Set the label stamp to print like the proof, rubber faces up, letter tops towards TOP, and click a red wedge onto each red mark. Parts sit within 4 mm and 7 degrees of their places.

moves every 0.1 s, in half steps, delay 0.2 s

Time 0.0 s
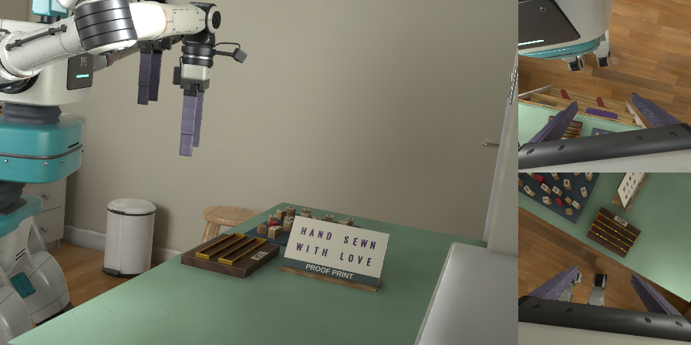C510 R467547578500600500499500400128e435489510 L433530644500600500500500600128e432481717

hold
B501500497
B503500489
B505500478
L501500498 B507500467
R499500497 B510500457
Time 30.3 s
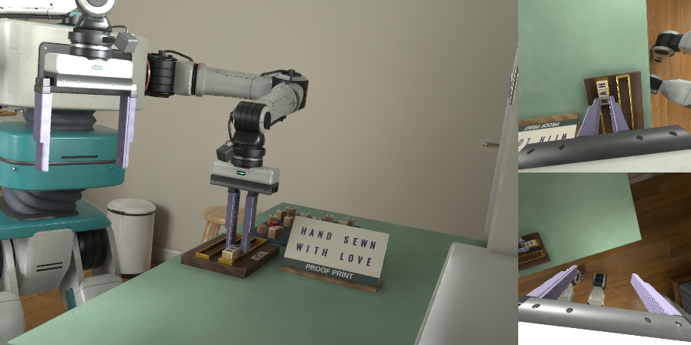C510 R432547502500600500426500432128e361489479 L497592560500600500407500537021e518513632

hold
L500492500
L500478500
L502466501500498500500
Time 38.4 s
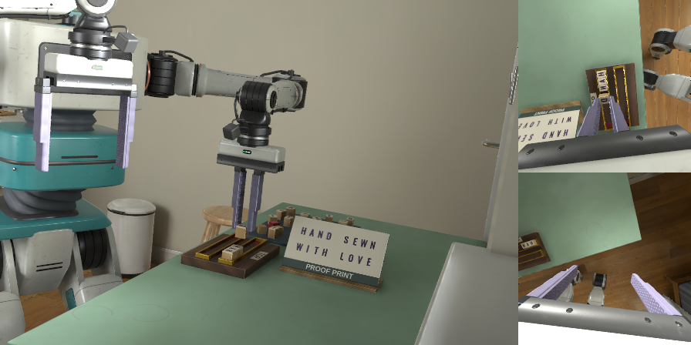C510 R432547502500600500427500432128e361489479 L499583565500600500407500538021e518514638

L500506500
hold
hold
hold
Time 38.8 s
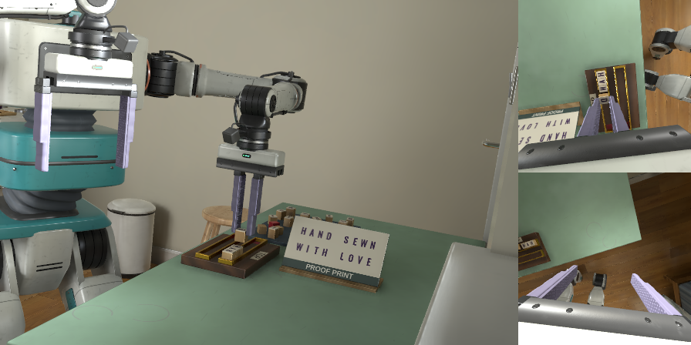C510 R432547502500600500426500432128e361489479 L499584565500600500407500538021e518515638

L500508500
L502518501
L500524500
L498522499
L499520497
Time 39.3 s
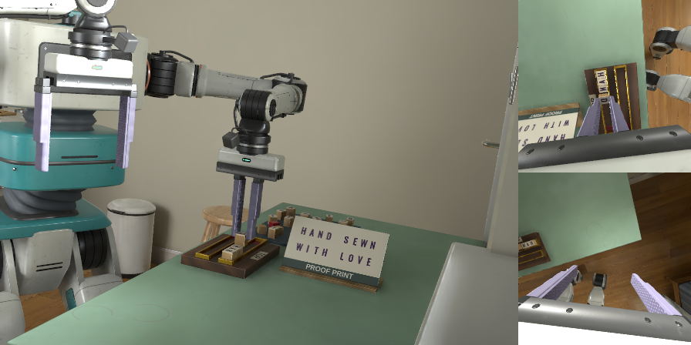C510 R432547502500600500426500432128e361489479 L499588565500600500407500537021e518516638

L499518497
L499514497
L499510497
hold
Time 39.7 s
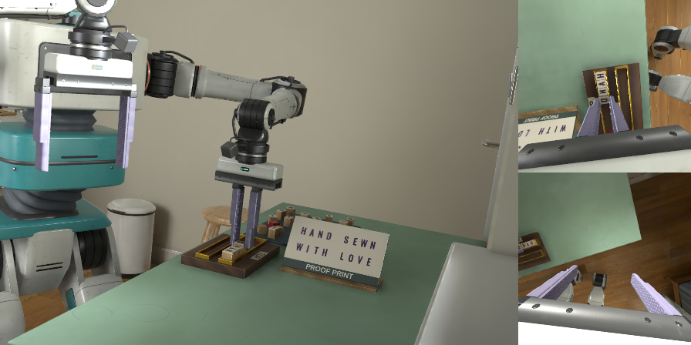C510 R432547502500600500426500432128e361489479 L499592565500600500407500537021e517518637

hold
L500502500500500500510
L500502500500500500508
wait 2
L500498500
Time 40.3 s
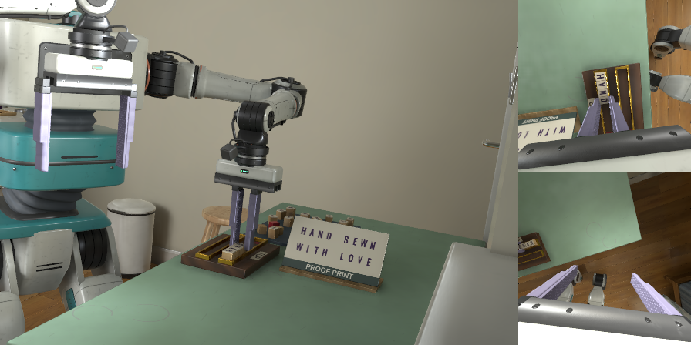C510 R432547502500600500426500432128e361489479 L499592565500600500407500538029e517518637

L498484499
L500470500
L503462507e501480510
L507460519500502500496e499478519
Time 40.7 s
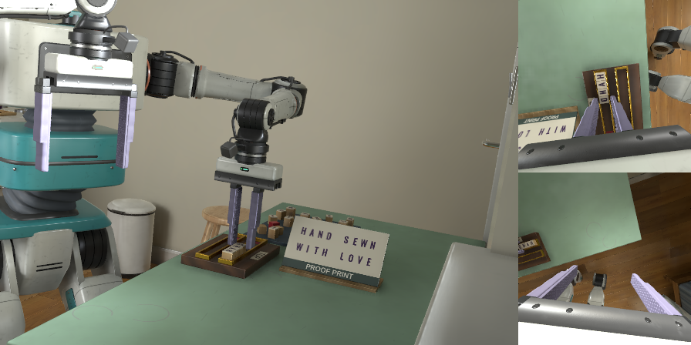C510 R432547502500600500426500432128e361489479 L499589565500600500407500537029e518517637

L518474546500506500500e496482548
L527492574502510501500
L535498596502514501500
L539500611500516500500
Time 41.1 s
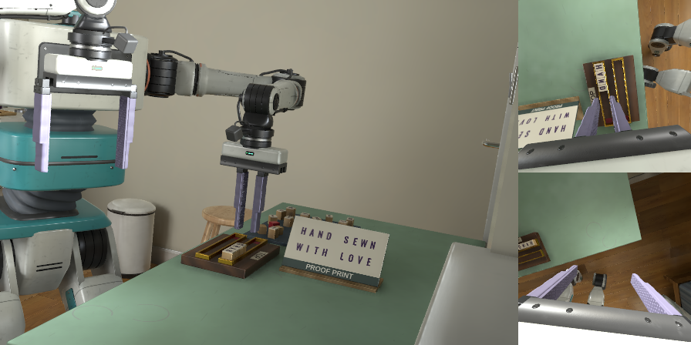C510 R432547502500600500426500432128e361490479 L503583574500600500409500541025e516513648

L541500614500518500500
L543500616502518501500
L541502614502516501500
L539506611503514499500
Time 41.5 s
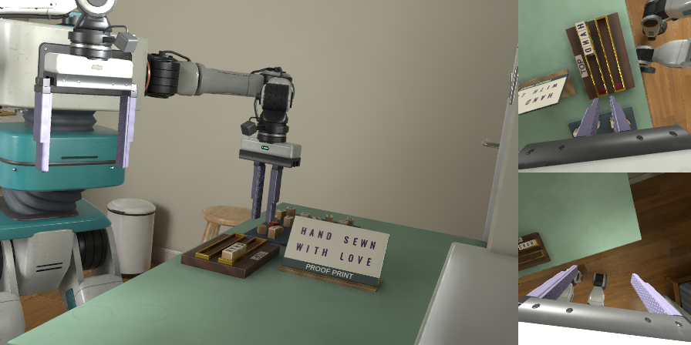C510 R432547502500600500426500432128e361490479 L512583599500600499415500553025e507513675

L532510592503514499500
L525514567500510500500
L515516539500506500500
L506516516
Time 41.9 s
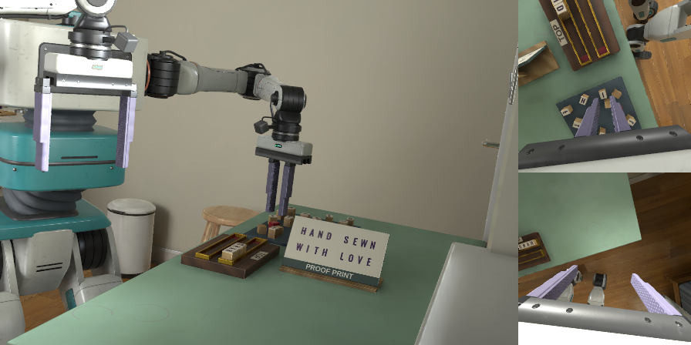C510 R432547502500600500426500432128e361490479 L519585619500600499421500561025e494512690

L502516504503500499500
L501514498
L501512498
L500508500
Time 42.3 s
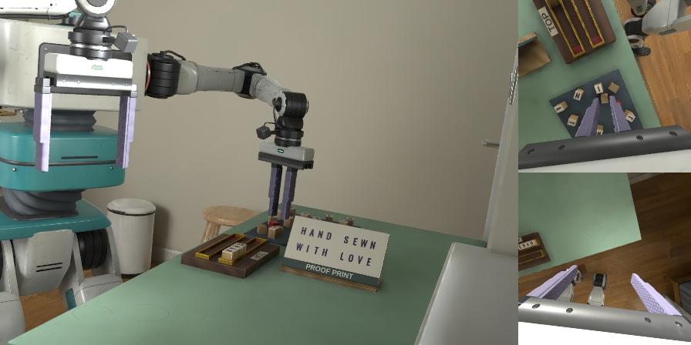C510 R432547502500600500426500432128e361490479 L520589621500600500421500562025e493512691

hold
hold
hold
L500510500
L500520500500498500500
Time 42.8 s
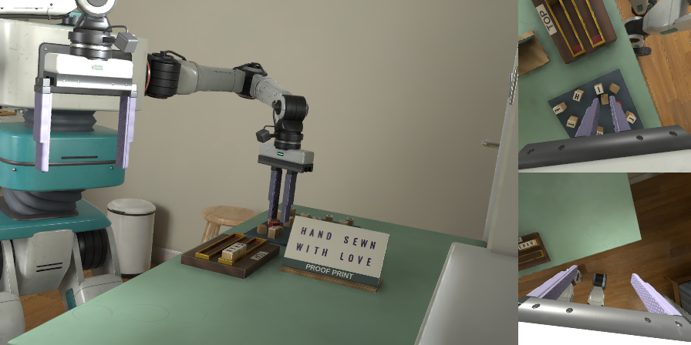C510 R432547502500600500426500432128e361490479 L520590621500600500421500562025e494512691

L500526500
L500526500
L500516500
hold
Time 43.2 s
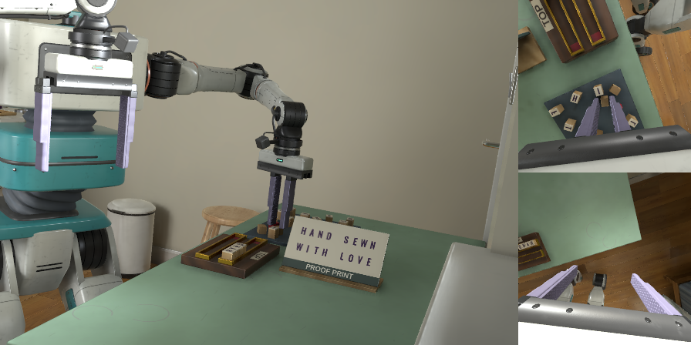C510 R432547502500600500427500432128e361490479 L520595621500600500421500561025e494512690

hold
L500500500500500500475
hold
L501502498
hold
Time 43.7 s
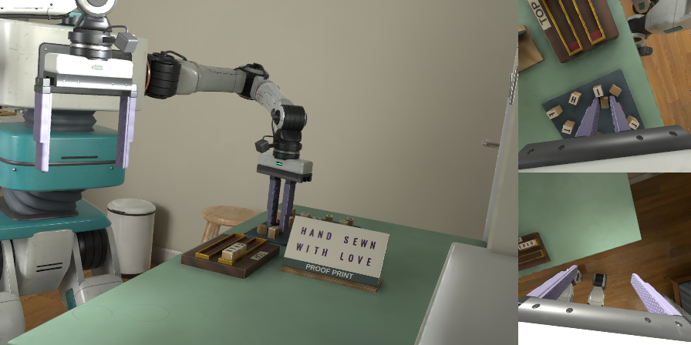C510 R432547502500600500426500432128e361490479 L520595621500600500421500561018e494512690

hold
hold
L500490500
L500476500
L500458500
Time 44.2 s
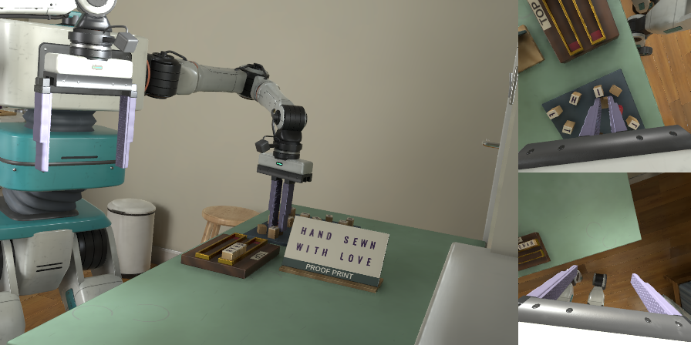C510 R432547502500600500426500432128e361490479 L520595621500600500421500561017e494512690

L499448497500496500500
L495448487500484500500
L488454471500470500500
L483470450500450500500
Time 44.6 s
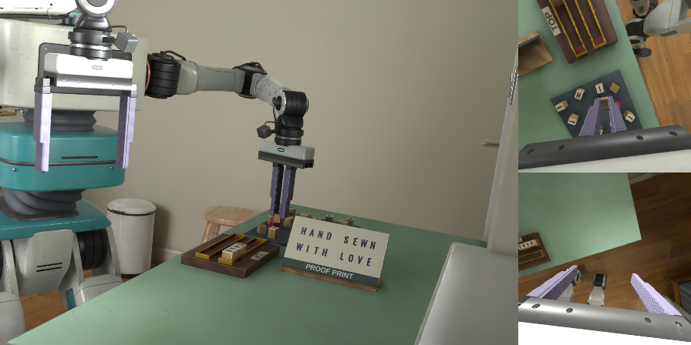C510 R432547502500600500426500432128e361490479 L519584620500600500418500557017e494512691

L479486435500434500500
L475496426500424500500
L474500424500420500500e549502439
L475500423499418502500e545498434
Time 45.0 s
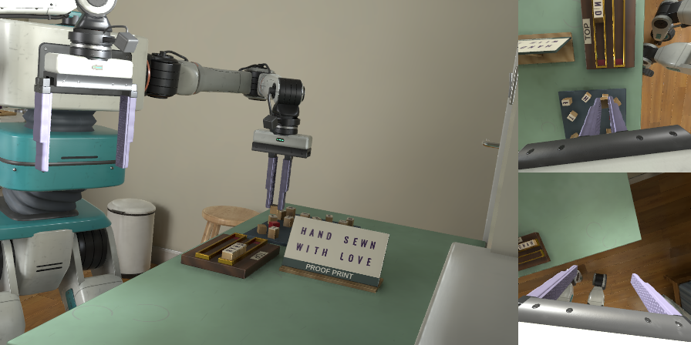C510 R432547502500600500426500432128e361489479 L515580607500600501401500513017e503513681

L475500423497418501500e541498429
L475500423498418499500e536500428
L475500423498418499500e532500423
L474502424500418500500e528500420
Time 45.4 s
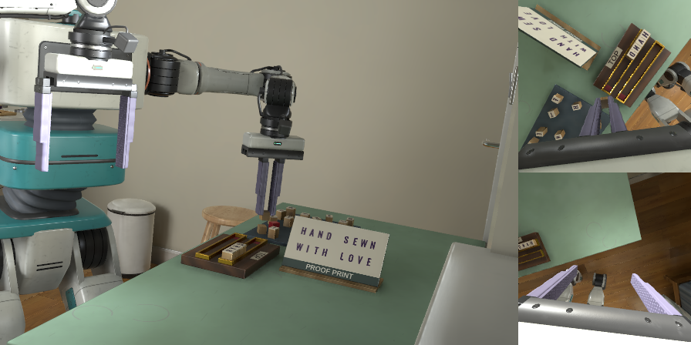C510 R432547502500600500426500432128e361489479 L509580590500600500412500453017e512512665

L474504427500422500500
L478508439498436499500
L484510456498452499500
L492512476497472501500
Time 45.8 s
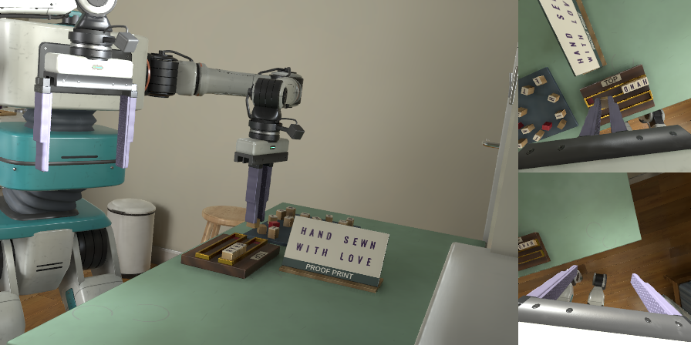C510 R432547502500600500426500432128e361489479 L503581574500600501450501413017e517513648

L497512491499488502500
L499512497500496500500
L500512500
L500508500
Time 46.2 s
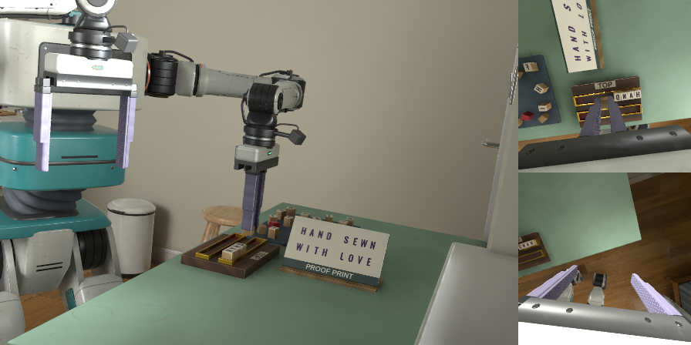C510 R432547502500600500427500432128e361489479 L502584571500600500463500407017e517514644

L500506500
hold
hold
hold
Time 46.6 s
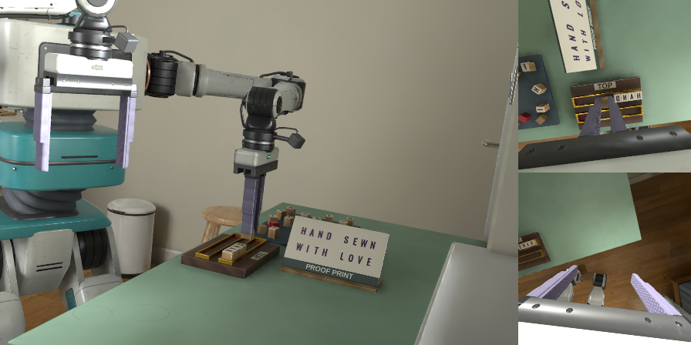C510 R432547502500600500426500432128e361489479 L502585571500600500463500407017e517515644

L501508503
L501516503
L499522502
L500522500
L500520500
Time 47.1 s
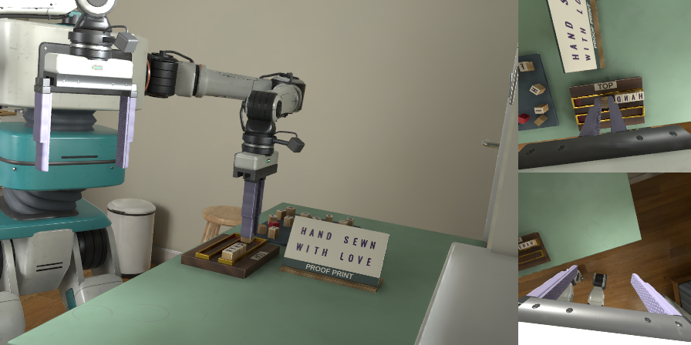C510 R432547502500600500426500432128e361489479 L502588571500600500463500407017e517516644

L500516500
L500512500
L500510500
hold
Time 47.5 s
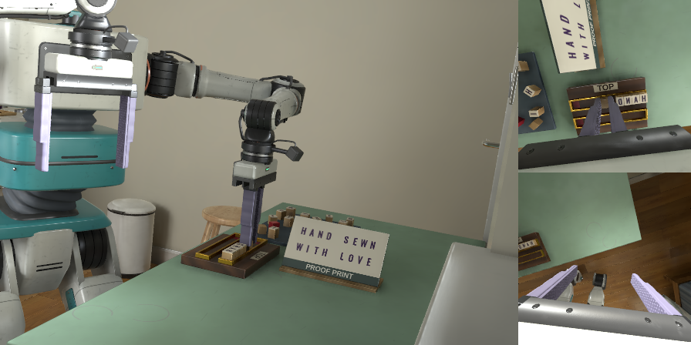C510 R432547502500600500426500432128e361489479 L502592571500600500463500407017e517517644

L500502500
hold
hold
L500502500500500500515
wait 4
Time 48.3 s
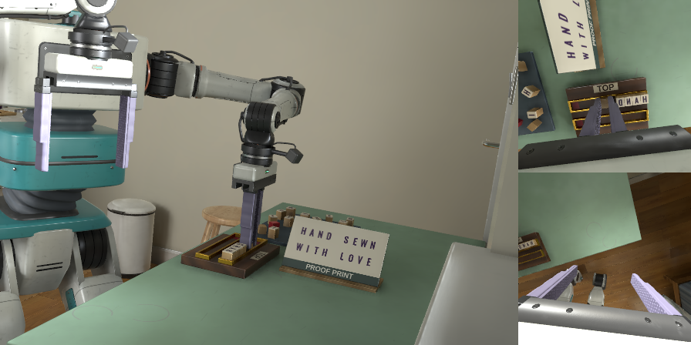C510 R432547502500600500426500432128e361489479 L502592571500600500463500407018e517518644

hold
L501492498
L501476498
L501464503
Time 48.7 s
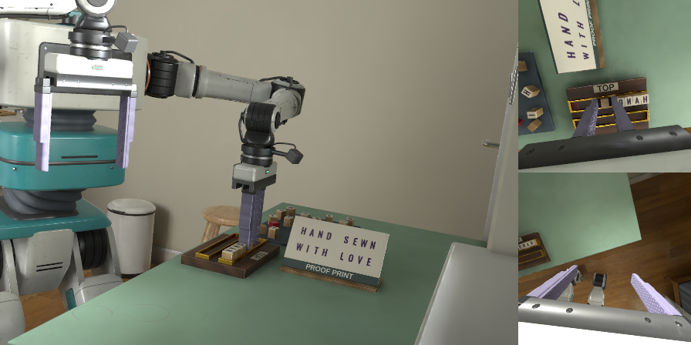C510 R432547502500600500426500432128e361489479 L502592571500600500463500407032e517517644

L505456511500498500500
L516464530500492500496
L531482557500484500500
L545494581500478500500
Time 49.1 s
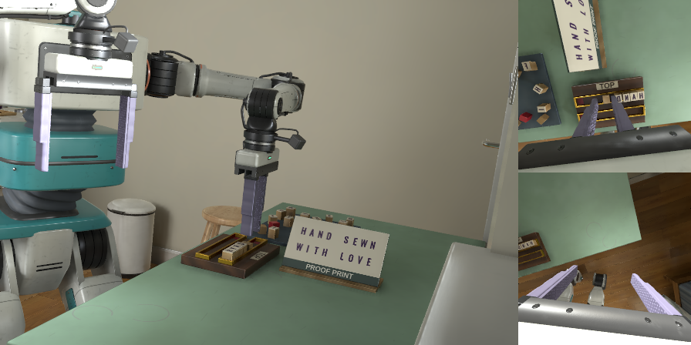C510 R432547502500600500426500432128e361489479 L504584574500600500465500406032e516515648

L554500599500474500500
L557500608500472500500
L558500611502472501500
L559500612502470501500
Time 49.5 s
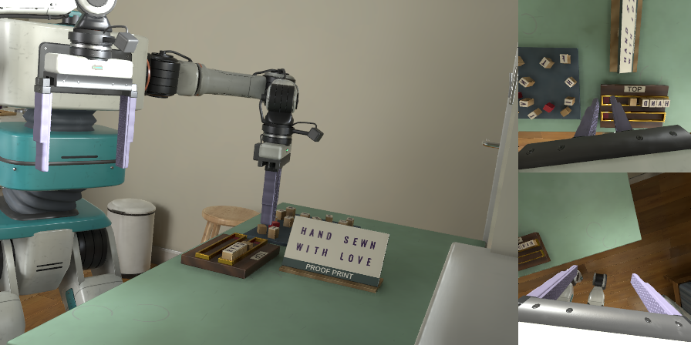C510 R432547502500600500426500432128e361489479 L515583595500600499484499401028e509514670

L561502611502470501500
L561502611500472500500
L559500610501472498500e450496556
L559500610501470498500e455500545
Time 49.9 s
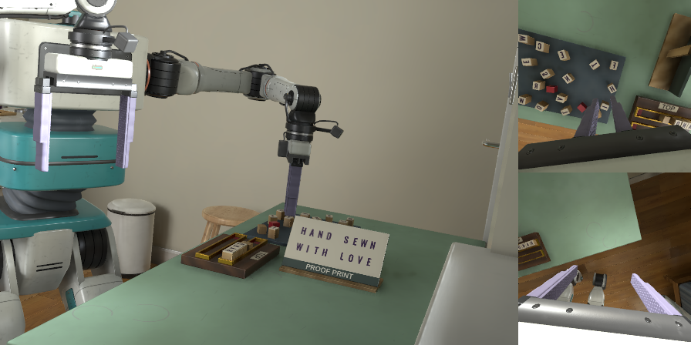C510 R432547502500600500426500432128e361489479 L529583620499600499506499400028e497512688

L557504608503472499500e462500535
L551508597503476499500e472500527
L541512576501480498500
L527514549501486498500
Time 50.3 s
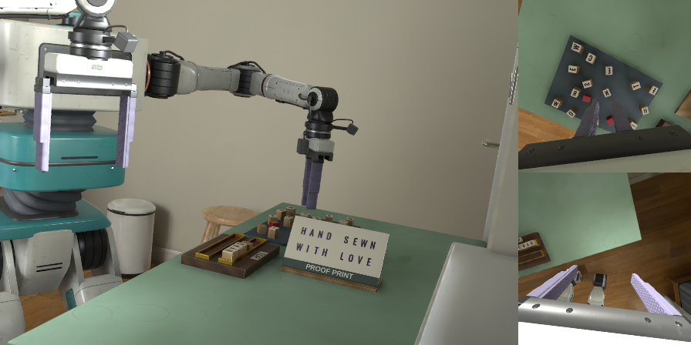C510 R432547502500600500427500432128e361489479 L541584643500600500527500404028e488512696

L514516526
L504516508
L500516500500500500500
L501514498
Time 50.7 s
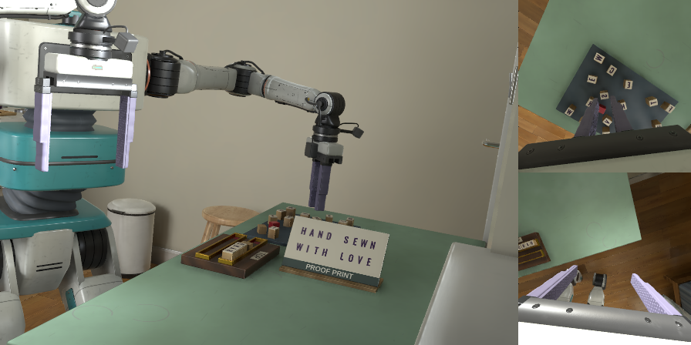C510 R432547502500600500426500432128e361489479 L545587650500600500533500406028e487511697

L501510498
hold
hold
hold
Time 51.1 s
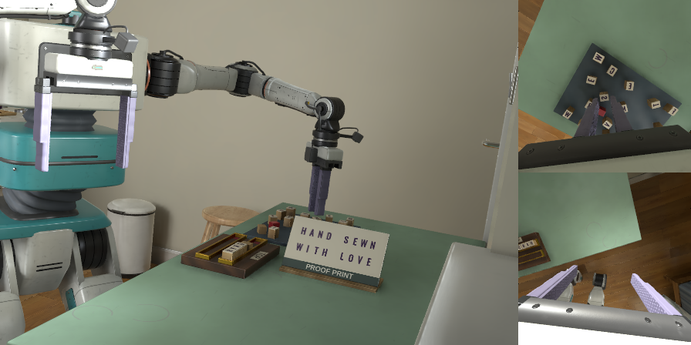C510 R432547502500600500426500432128e361489479 L545590650500600500533500406028e487511696

L500510500
L498520499
L498524499
L501522498
L500514500
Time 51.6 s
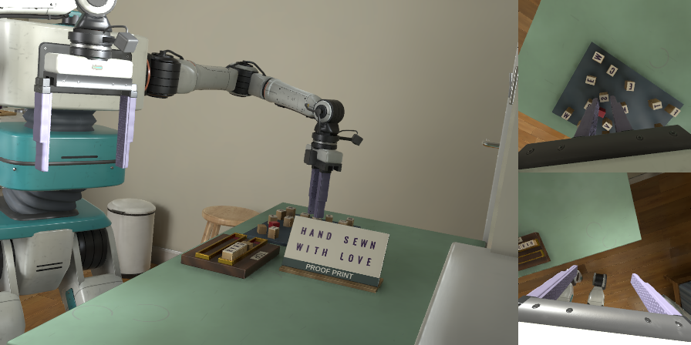C510 R432547502500600500426500432128e361489479 L545593650500600500533500406028e488511696

hold
hold
L500500500500500500472
hold
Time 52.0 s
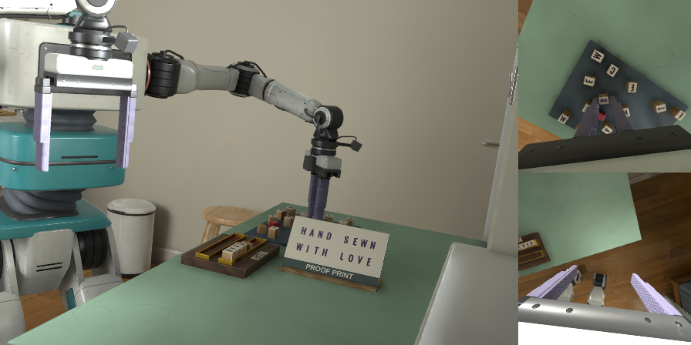C510 R432547502500600500426500432128e361489479 L545595650500600500533500406028e488511696

L500502500
hold
hold
hold
hold
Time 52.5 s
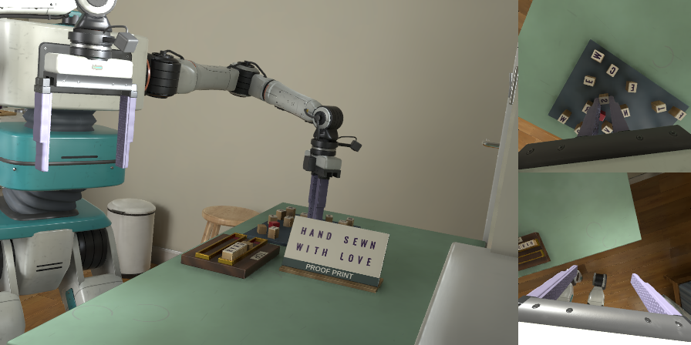C510 R432547502500600500426500432128e361489479 L545595649500600500533500406021e488511696

hold
L500488500
L500474500
L501460498
L498450496500504500500
L490448483500516500500
